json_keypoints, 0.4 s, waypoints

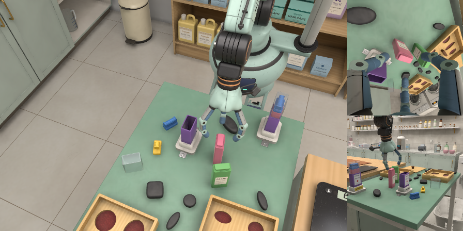R 434 40 973, 30 7 -95, 93 22 30, 78, tips 0 -47 147, 41 24 147, -41 23 146. Camera 908 127 1678, -53 -27 -80, -40 92 -4
{"arm": {"points": [398.5, 31.9, 1087.4, 388.6, 29.8, 958.2, 479.4, 51.1, 988.0], "thumb": [0.0, -46.9, 146.6], "index": [40.7, 23.5, 146.6], "middle": [-40.8, 23.4, 146.4]}}

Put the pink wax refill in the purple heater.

{"arm": {"points": [397.8, 30.2, 1067.1, 399.8, 31.0, 941.8, 466.9, 46.7, 963.8], "thumb": [0.0, -32.0, 146.7], "index": [28.6, 16.4, 146.7], "middle": [-28.8, 16.2, 146.4]}}
